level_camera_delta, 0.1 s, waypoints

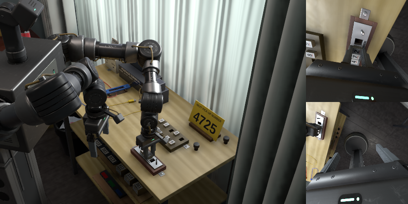R -180 832 912, 0 100 0, -22 0 -97, 110. L -12 1118 1142, 0 100 0, -80 0 -59, 25. Base. Camera 1164, 0 59 81, 100 0 0

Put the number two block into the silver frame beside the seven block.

R500500499 L500504499500500500475 B500500500
